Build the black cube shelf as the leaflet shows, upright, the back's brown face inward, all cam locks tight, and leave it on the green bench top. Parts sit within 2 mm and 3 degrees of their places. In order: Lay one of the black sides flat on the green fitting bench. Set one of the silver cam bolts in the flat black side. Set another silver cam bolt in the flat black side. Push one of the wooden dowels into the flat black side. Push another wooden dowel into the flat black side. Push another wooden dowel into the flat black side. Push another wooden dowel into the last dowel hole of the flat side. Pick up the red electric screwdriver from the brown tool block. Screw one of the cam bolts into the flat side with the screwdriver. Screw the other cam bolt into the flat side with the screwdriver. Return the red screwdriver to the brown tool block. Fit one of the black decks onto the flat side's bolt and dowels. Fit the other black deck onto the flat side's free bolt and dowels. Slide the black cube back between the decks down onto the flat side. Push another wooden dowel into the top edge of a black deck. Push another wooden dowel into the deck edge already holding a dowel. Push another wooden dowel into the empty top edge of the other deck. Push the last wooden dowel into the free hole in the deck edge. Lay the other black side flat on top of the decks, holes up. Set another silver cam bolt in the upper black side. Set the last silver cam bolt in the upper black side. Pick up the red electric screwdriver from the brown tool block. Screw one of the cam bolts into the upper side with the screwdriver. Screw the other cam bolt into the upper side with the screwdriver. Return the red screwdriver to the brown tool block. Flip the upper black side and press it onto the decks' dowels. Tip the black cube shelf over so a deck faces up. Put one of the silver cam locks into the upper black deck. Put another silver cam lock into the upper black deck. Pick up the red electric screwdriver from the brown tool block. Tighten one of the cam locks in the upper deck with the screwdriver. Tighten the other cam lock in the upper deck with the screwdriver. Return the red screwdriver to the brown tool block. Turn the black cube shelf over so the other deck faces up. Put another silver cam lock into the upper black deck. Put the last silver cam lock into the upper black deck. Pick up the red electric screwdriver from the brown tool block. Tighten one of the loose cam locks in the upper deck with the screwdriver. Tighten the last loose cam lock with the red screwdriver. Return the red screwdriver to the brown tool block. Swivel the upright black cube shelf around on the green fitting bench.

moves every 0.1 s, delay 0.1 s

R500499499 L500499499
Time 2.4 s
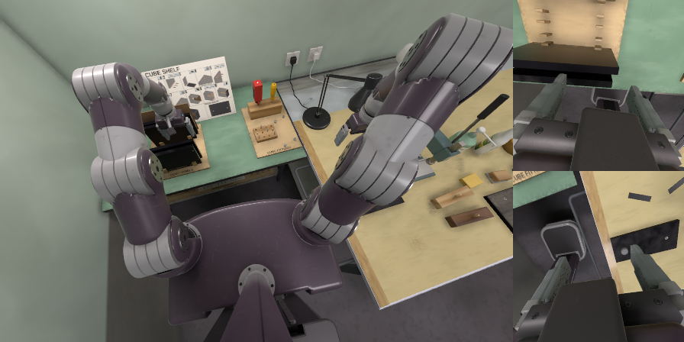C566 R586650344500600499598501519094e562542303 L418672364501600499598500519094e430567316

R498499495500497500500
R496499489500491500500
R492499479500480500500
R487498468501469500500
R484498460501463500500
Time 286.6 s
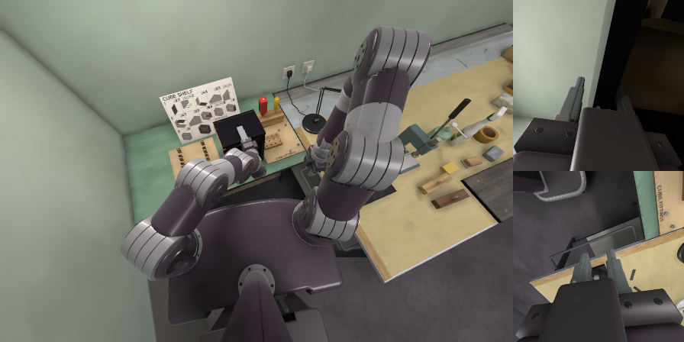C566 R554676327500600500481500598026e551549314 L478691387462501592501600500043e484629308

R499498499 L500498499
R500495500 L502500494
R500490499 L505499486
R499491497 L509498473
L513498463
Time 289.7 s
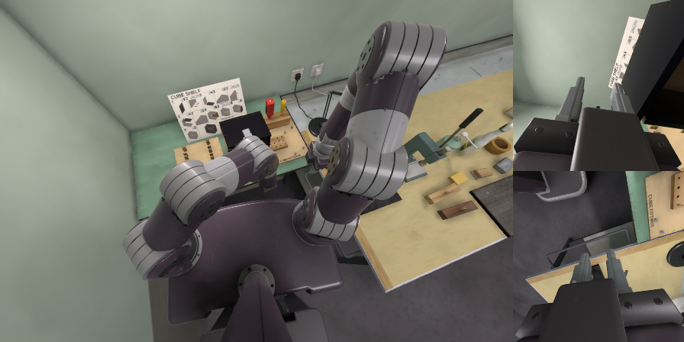C566 R554673327500600500481500598026e548548316 L487666365462500592500600500043e495600301

L498500502 B531499569
B532499574
B533499577
B534499578
B533499575
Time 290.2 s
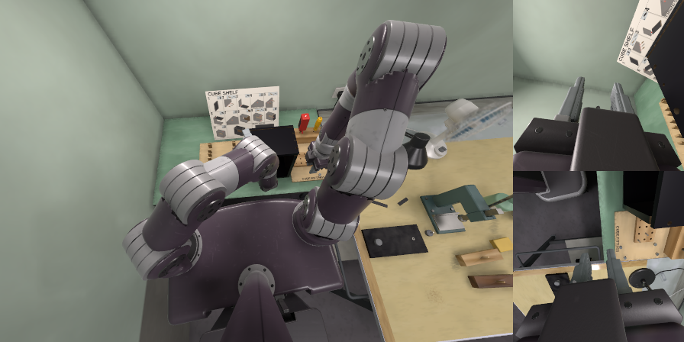C566 R554673327500600500481500598026e548548315 L487666364462501592501600500043e495600300

L499499499 B531499570
B527499562
B523499552
B518499541
B512499528
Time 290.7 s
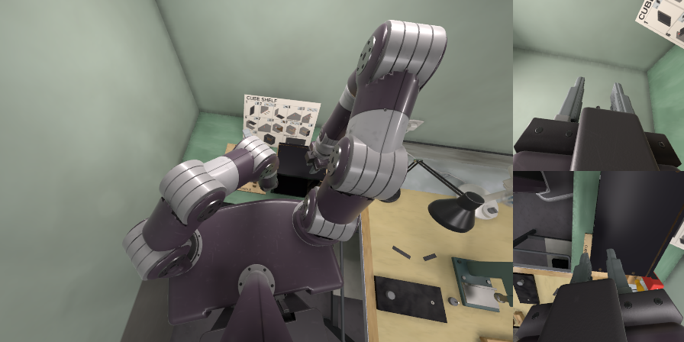C566 R554673326500600500481500598026e550547312 L488666363462501592501600500043e497600297

B506499514
hold
hold
hold
hold
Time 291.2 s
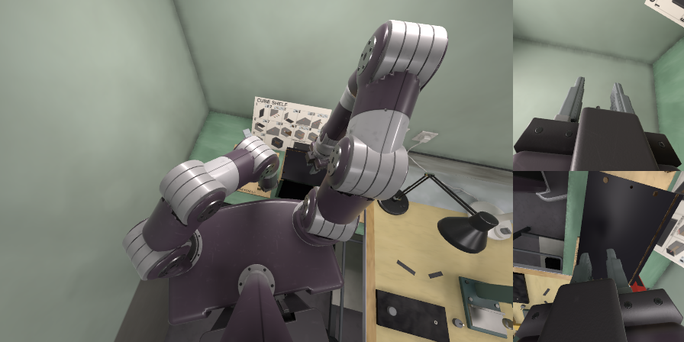C566 R554673327500600500481500598026e550547312 L488666364462500592501600500043e497600298

hold
R506499500500504500500 L491497501500498500500
R516499500500509500500 L483493502500496500500
R532499500500516500500 L469487504500493500500
R546500501500521500500 L456483506500490500500
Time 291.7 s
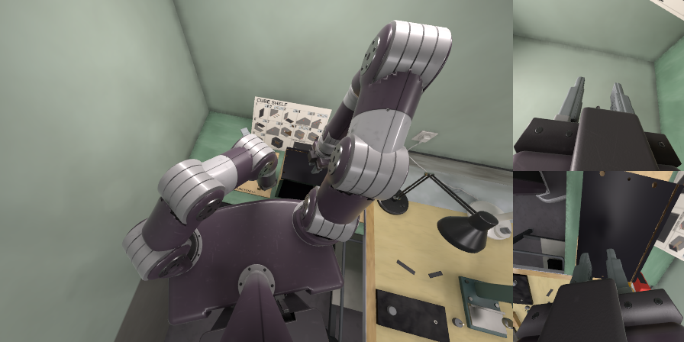C566 R559673327499600500490500599026e556548311 L483664365458501591501600499043e494597300

R555506501500524499500 L445480508500487500500
R558512502500524499500 L441478508501486500500
R557523503500523499500 L442479508501486500500
R552533502500520499500 L448481507500486500500
R542544500500516498500 L462485504500489500500
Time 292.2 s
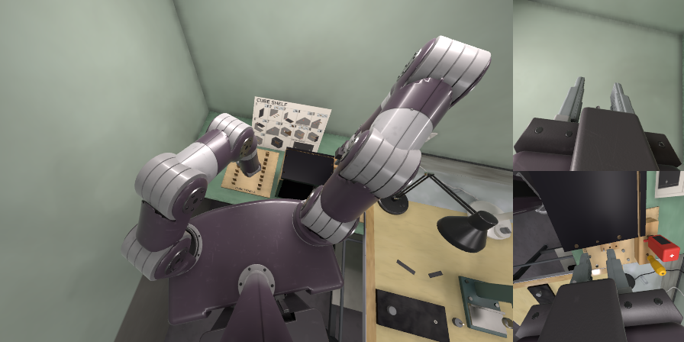C566 R587681329498600500531501595026e577559312 L455655370439501579501600500043e480588308

R534551500500513498500 L476490502501493500500
R525556500500510498500 L488495500
R519559500500508498500
R516560499501508499500
R515560499501508499500
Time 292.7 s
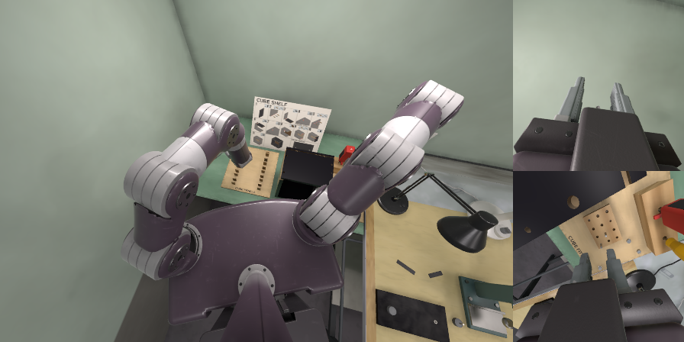C566 R602710330499600499550501587026e592587318 L446651371433500574501600500043e476586309

R514557499501507498500 L499499498
R513552500501506498500
R509539500501505499500
R505524499
R502510499
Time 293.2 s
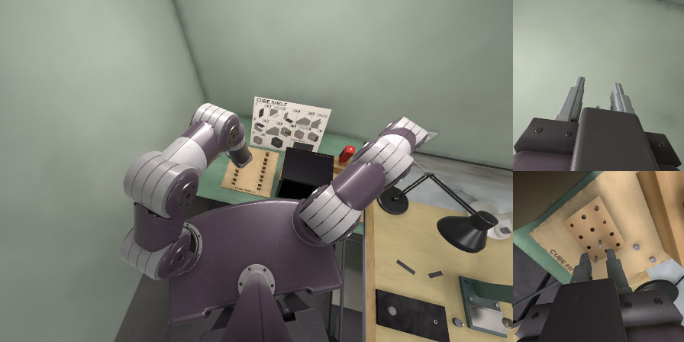C566 R609736331499600500559501581026e596611318 L446651371433500574501600500043e476586309

hold
R499500499500501499500
hold
hold
hold
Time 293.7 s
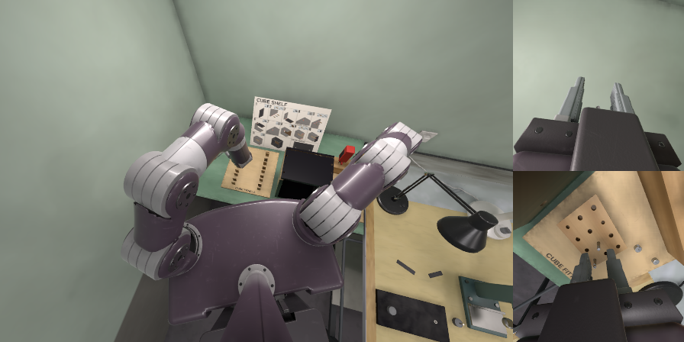C566 R609738331500600500560500580026e596612319 L446651371433500574501600500043e476586309

hold
hold
R500502499500506500488
R500506499501514500500
R501513498501524500500
R501518497500529500500
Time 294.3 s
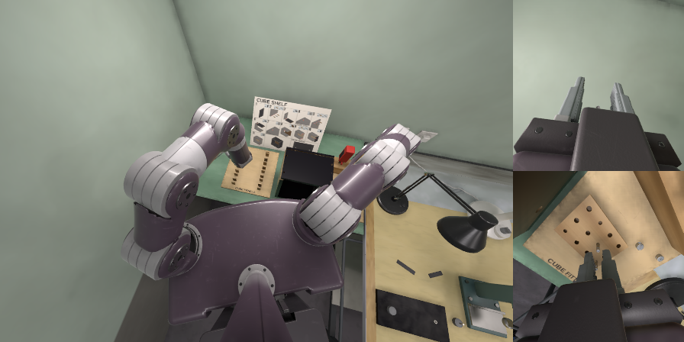C566 R610741330500600500575500567014e597616318 L446651371433500574501600500043e476586309

R500520498500520500500
R500518499501508499500
R499516499501502499500
R499512499
R499506499
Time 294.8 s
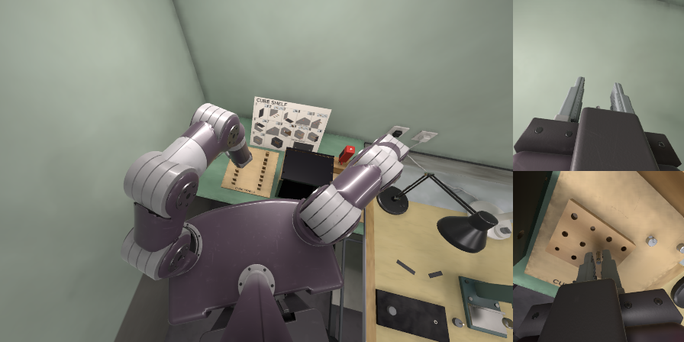C566 R610751330500600500586500551014e596626317 L446651371433500574501600500043e476586309

hold
hold
R499499499500500500486
hold
hold
hold
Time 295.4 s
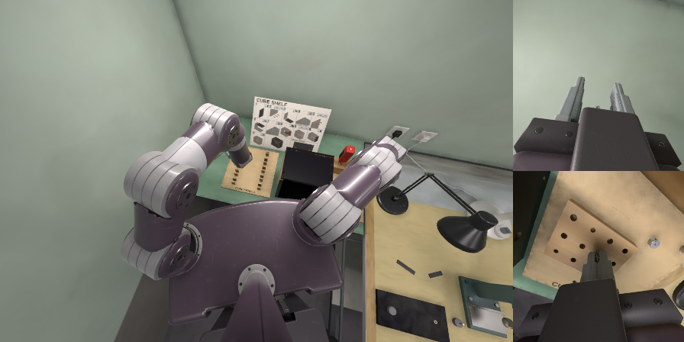C566 R610751330500600500586500551005e596626317 L446651371433500574501600500043e476586309

R500498500
R500491500
R499482499
R499470498
R498460498
R494450500500499501500
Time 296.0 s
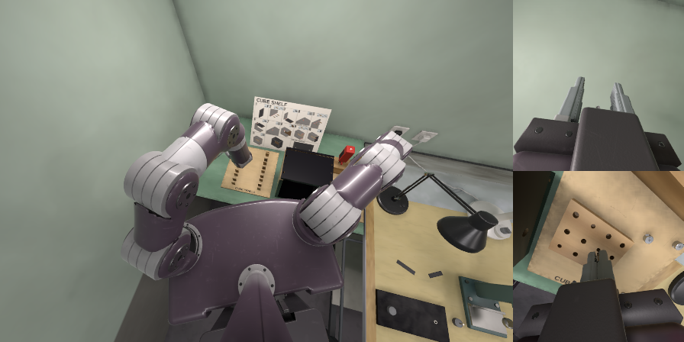C566 R610742330501600501586499551005e597614318 L446651371433500574501600500043e476586309

R488445501500498501500
R484442501499497501500
R482440501499497501500
R481440501499497501500
R481440501499497501500
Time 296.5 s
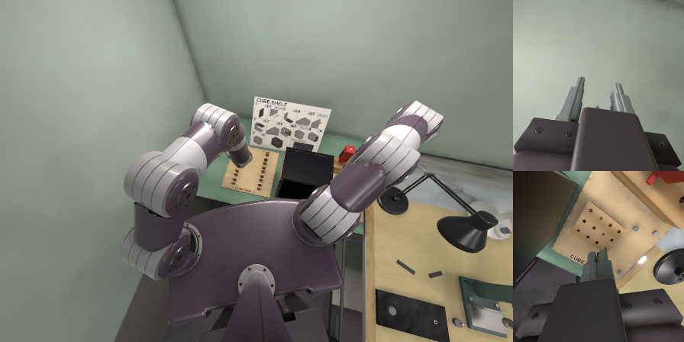C566 R603713331501600501584499555005e590584318 L446651371433500574501600500043e476586309

R481440501499497501500
R481440501500497501500
R478441501500496501500
R473444502499494501500
R462452504499491501500
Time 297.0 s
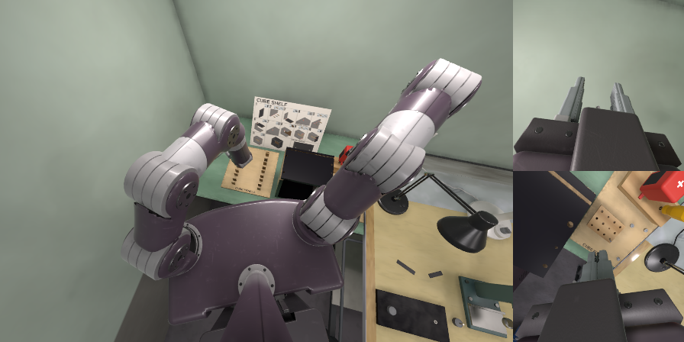C566 R593682332501600501580499560005e575557311 L446651371433500574501600500043e476586309

R453463506499488501500
R449476507500485501500
R448488506500484501500
R447497506500483501500
R444502507500481501500
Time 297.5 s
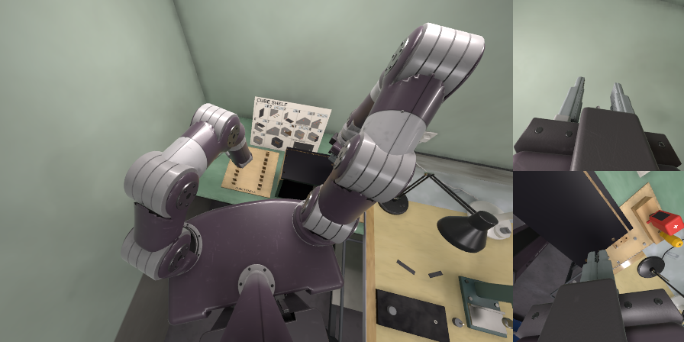C566 R569668336501600501563499578005e556547310 L446651371433500574501600500043e477586309

R441506508500480501500
R439510508500479501500
R442514507500479502500
R448515506500481502500
R462512504500487501500
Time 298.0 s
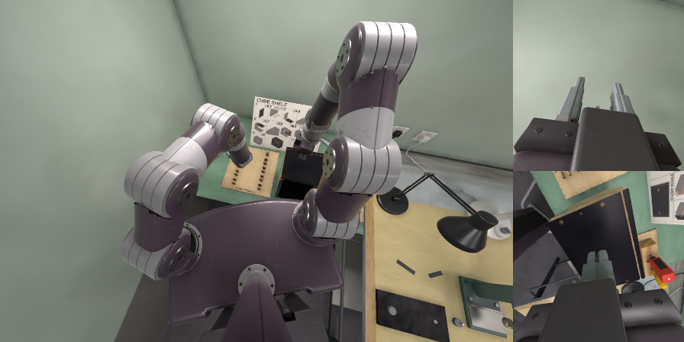C566 R541673340501600500531499595005e539551317 L447651371433500574501600500043e477586309

R475509501500492501500
R488504500
hold
hold
hold
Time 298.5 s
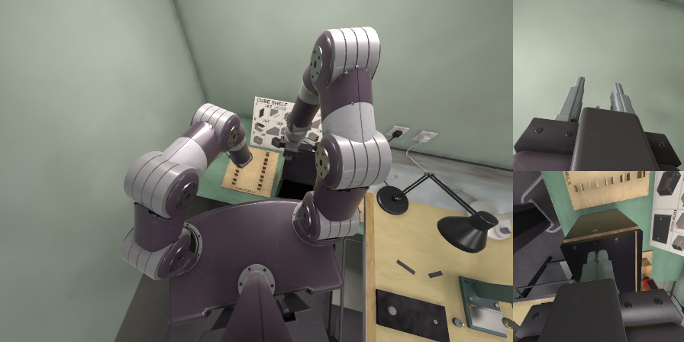C566 R532677341500600500522500598005e534553318 L447651371433500574501600500043e477586309

hold
hold
R498504498
R498509497
R497514496e497510513 Le500500499
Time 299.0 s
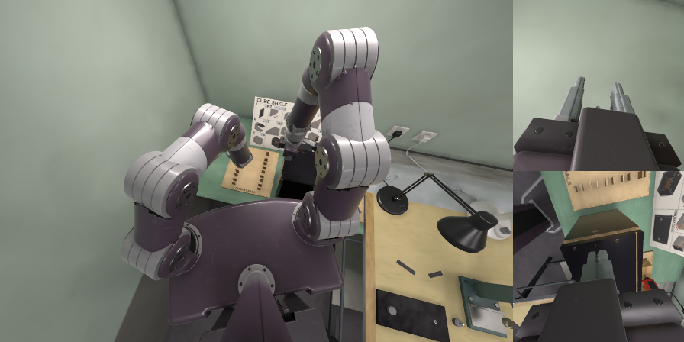C566 R531679340500600500522500598005e534554320 L447651371433500574501600500043e477586309

R497516497
R498513498501499500500
R499509498
hold
hold
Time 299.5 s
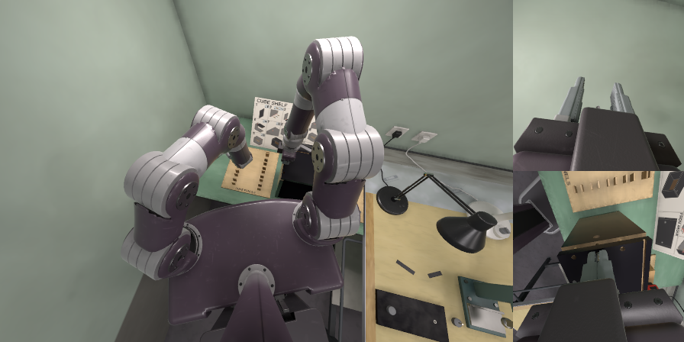C566 R531685340500600501521499598005e533560324 L447652371433500574501600500043e477587309

hold
hold
hold
R500500499
R499501499
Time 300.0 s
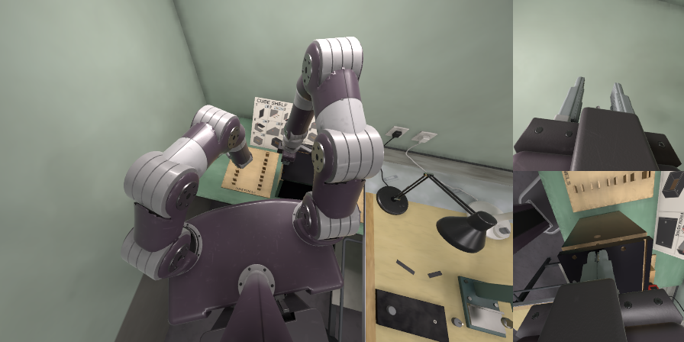C566 R531686340500600500521499598005e533560324 L447652371433500574501600500043e477587309

R499502499500504500500
R499503499500512500500
R500503499500523500500
R499502499500533501500
R499502499500541501500
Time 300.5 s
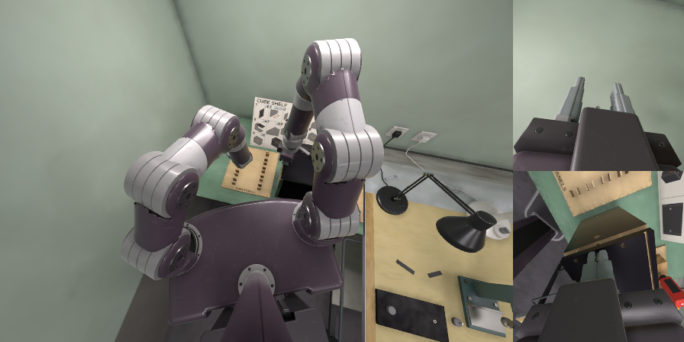C566 R531686340500600500550500587005e533561325 L447652371433500574501600500043e477587310

R500502499500546500500
R499502499500547500500
R499502499500545501500
R499502499500535501500
R499502498500517500500
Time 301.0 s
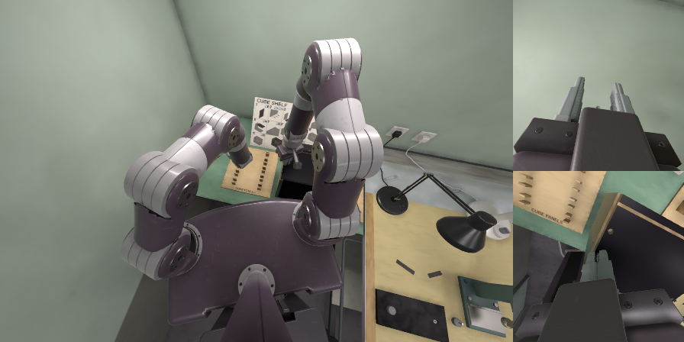C566 R531686340500600500596500528005e533561325 L446652371433500574501600500043e477587309

R499502498500505500500
hold
hold
hold
R499500499500500500515
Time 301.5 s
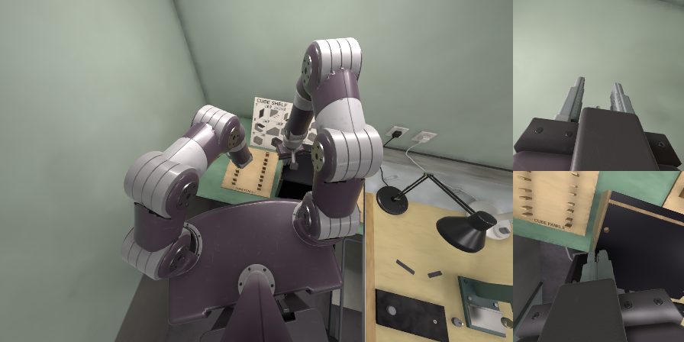C566 R531687340500600500597500524005e533561325 L446652371433500574501600500043e477587309

R499499499
hold
R499497498
R499491498
R501483498
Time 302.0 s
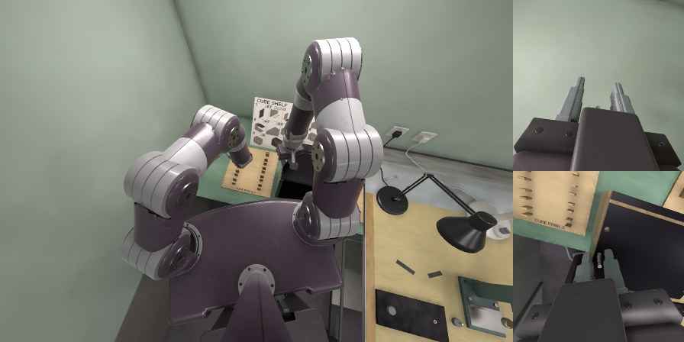C566 R531685340500600500597500524020e533559324 L447652371433500574501600500043e477587309

R509473496500503500500e509480480
R520469494500508500500
R538478489500516500500
R554492487500524500506
R562499485499530500500
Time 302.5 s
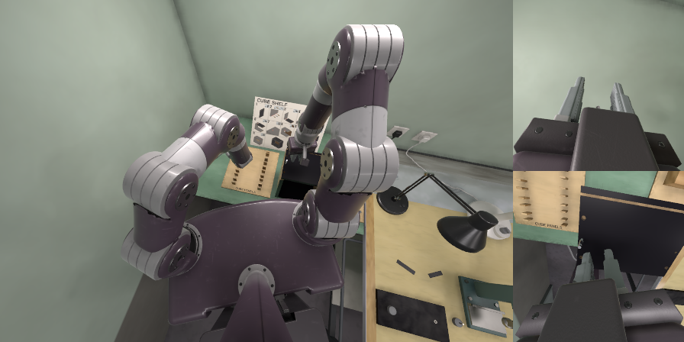C566 R546674337499600501600501503020e545550315 L447651371433500574501600500043e477586309

R564500485499532499500
R563500485499532499500
R562499484500532499500
R562499483500532498500
R562499483499532498500
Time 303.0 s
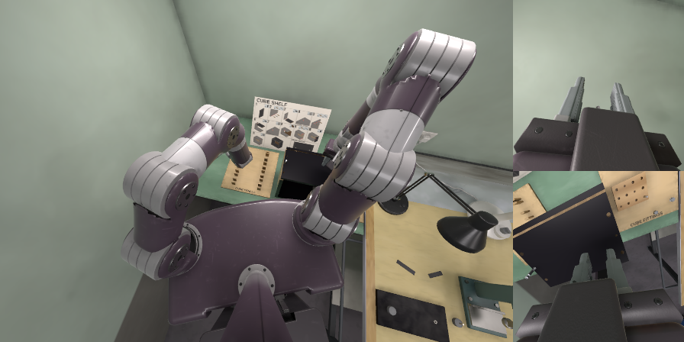C566 R578674330499600501585502448026e566551309 L446651371433500574501600500043e476586309

R562502483499531499500
R561507484500529499500
R558518485500526498500
R552530486499524498500
R539543490499520499500
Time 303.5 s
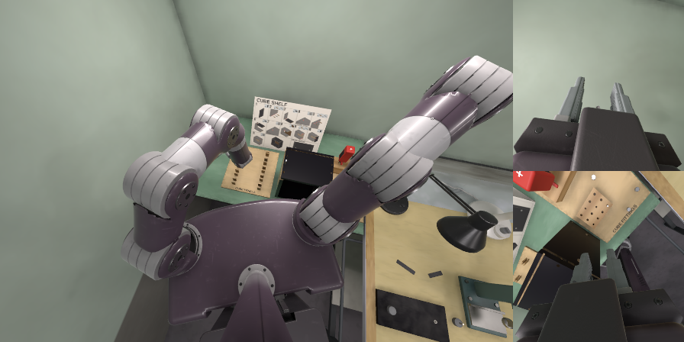C566 R608681323499600501549501413026e586560304 L446651371433500574501600500043e476586309

R527553493500517499500
R514559495500514498500
R505562497500511498500
R500563498500510499500
R500562498501509499500
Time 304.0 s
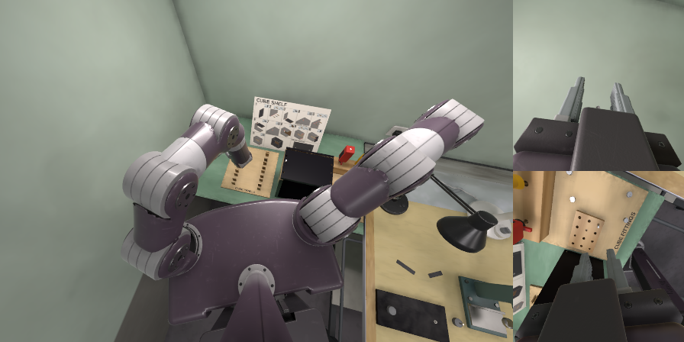C566 R616712321499600499527500404026e599588309 L446651371433500574501600500043e476586309

R500559499501508498500
R499554499501508498500
R498540499501506499500
R499526499
R499511499
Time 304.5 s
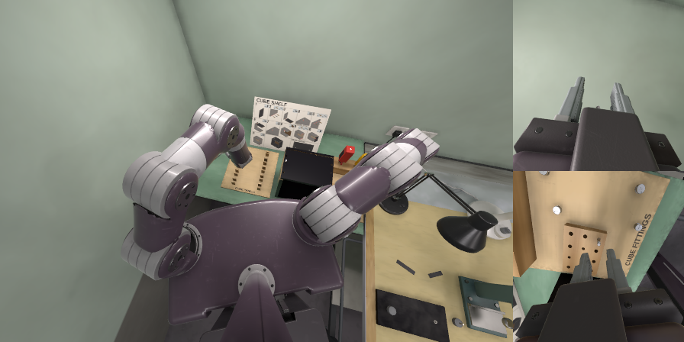C566 R616737321500600500516500401026e601611311 L446651371433500574501600500043e476586309

R499503498
hold
R499499499500501500500
hold
hold
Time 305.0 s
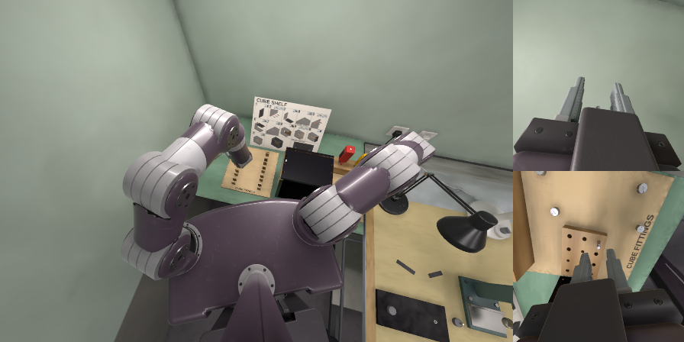C566 R616738321500600500515500401026e601612311 L446651371433500574501600500043e476586309

hold
hold
R499503498500506500488
R499508498500514500500
R500514498500524500500
R500519498500529500500
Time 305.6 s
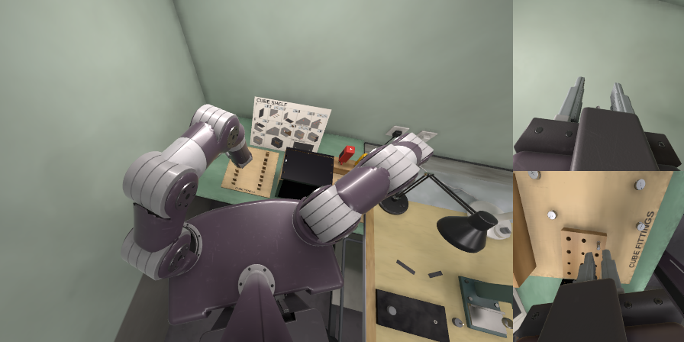C566 R616740321500600500501500400014e602616311 L446651371433500574501600500043e476586309

R500521499501521499500
R499519499501508499500
R499516499
R499512499
R499506499
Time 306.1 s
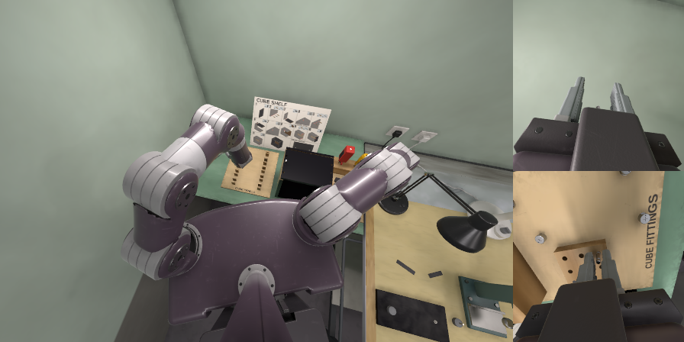C566 R616751321500600500477500403014e600626310 L446651371433500574501600500043e476586309

hold
R500499499
R500499499500500500486
hold
R499499499
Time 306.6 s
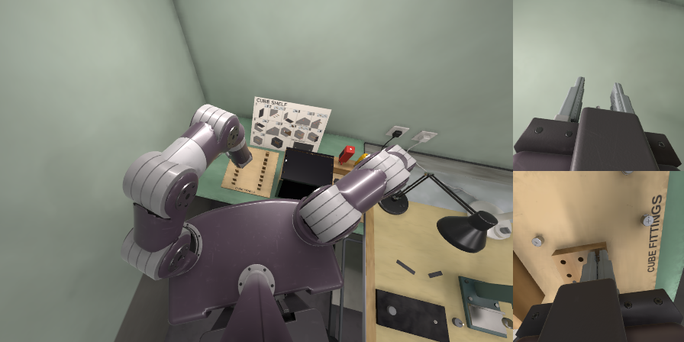C566 R616752321500600500477500403005e600627310 L446651371433500574501600500043e476586309

hold
R499497499
R499490499
R499481499
R499468499
R498457499
